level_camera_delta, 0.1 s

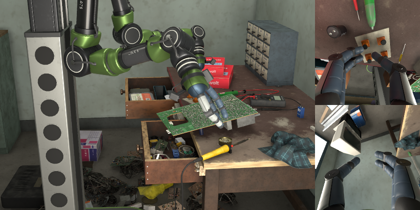R 162 412 1023, 55 82 -13, 22 0 98, 34, tips 0 -26 145, 12 25 146, -12 25 146. L 180 574 1826, -1 100 0, 15 0 -99, 18, tips 0 18 145, 12 -17 146, -12 -17 146. Base. Camera 637, 0 34 94, 100 1 0

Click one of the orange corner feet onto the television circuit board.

R500500500t500500500i500500500m500500500 L509519505500500499499t500499500i500500500m500500500 B500500500
